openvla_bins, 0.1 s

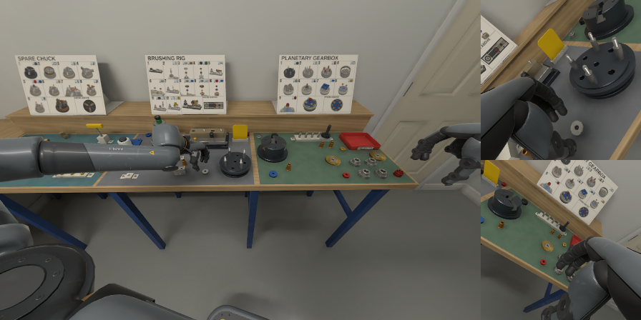R 445 13 366, 0 74 67, 9 -66 74, 62, tips 17 7 124, 27 86 125, 6 86 125, -13 40 67. L -167 16 674, 0 74 67, -35 63 -69, 37, tips 17 -19 123, 26 -72 124, 6 -73 124, -13 -41 66. Base. Head 15 42. Camera 1399, 0 -74 -67

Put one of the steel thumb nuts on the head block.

128 128 128 128 128 128 166 128 128 128 128 128 128 128 128 128 128 128 128 129 130 133 128 128 128 102 128 127 129 128 128 128 128 128 128 128 128 128 128 128 128 128 128
